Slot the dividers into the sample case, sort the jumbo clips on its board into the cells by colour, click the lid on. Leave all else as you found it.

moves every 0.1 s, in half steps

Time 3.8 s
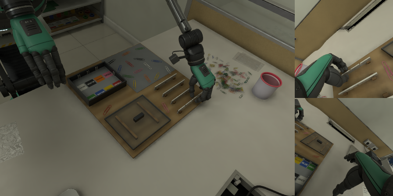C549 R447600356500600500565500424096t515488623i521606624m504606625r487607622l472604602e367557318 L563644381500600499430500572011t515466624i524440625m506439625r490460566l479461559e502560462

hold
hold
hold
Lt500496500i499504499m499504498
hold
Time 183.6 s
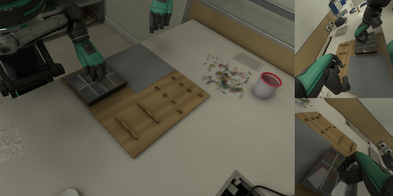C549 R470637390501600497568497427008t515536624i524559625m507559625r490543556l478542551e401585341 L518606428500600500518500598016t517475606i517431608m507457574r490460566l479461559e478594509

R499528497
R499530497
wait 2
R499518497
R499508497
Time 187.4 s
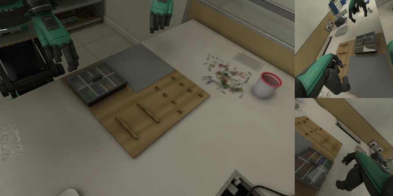C549 R451607374499600501568502427060t515509624i524584626m506585626r490541566l478539560e382561324 L518606428500600500518500598016t517475606i517431608m507457574r490460566l479461559e478594509

hold
hold
hold
hold
hold
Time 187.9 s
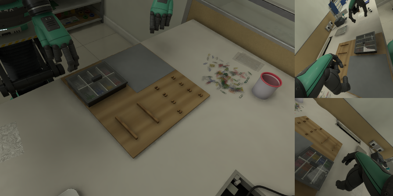C549 R451607374499600501568502427060t515509624i524584626m506585626r490541566l478539560e382561324 L518606428500600500518500598016t517475606i517431608m507457574r490460566l479461559e478594509

done
